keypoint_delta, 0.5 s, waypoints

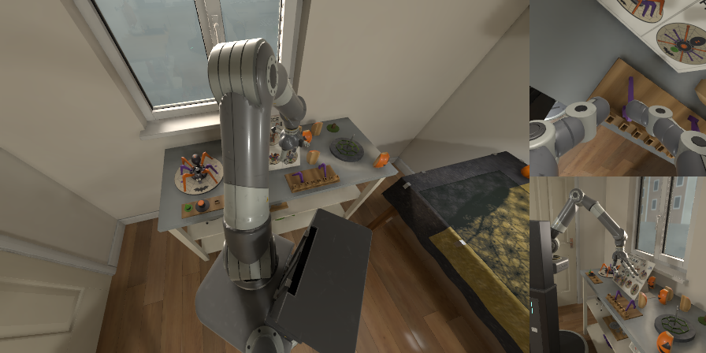R 121 659 614, 6 100 3, 66 -6 75, 15, tips 0 -20 176, 30 125 157, 0 18 178, -30 125 157. Base. Head -63 53. Camera 829, 0 80 60, 100 0 0

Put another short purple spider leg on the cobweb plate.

R559555490510499493516499486t500501500i500500500m500498500r500500500 B500500500 E500500
